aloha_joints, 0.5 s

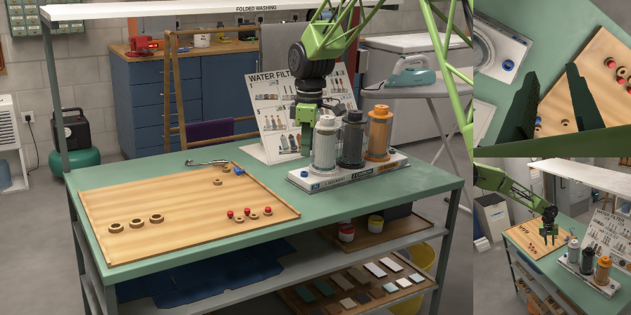R joints -4 31 102 0 48 126, 822 47 140, 0 -1 -100, -84 54 -1, 32. Torso joints 546. Base. Camera -224 540 592, 89 -26 -38, -28 -96 0
[-0.063, 0.534, 1.774, -0.008, 0.831, 2.204, 0.31, 0.546, 0.000, 0.000, 0.000]

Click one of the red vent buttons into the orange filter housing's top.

[-0.195, 0.571, 1.896, 0.000, 0.674, 1.969, 0.31, 0.546, 0.000, 0.000, 0.000]
